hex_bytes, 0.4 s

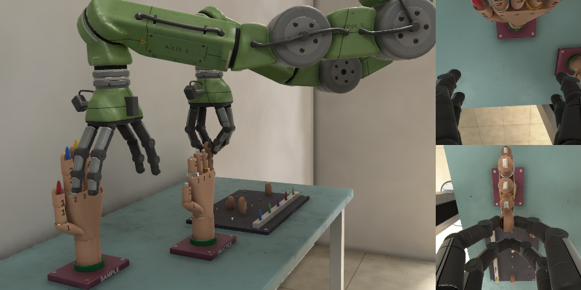R -18 173 1021, 0 100 -2, -88 1 47, 11, tips 19 -15 145, 18 12 145, -18 5 145, -18 -4 145. L -173 177 782, 0 100 0, 54 0 84, 126, tips 18 74 147, 18 -74 147, -18 -74 147, -18 74 147. Base. Camera 1185, -1 16 99, 100 3 0

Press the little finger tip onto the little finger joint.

82B80373D800800800FFF8008008008008008008008008008008008008097FC806800800800000800800800800800800800800800800800800800800800
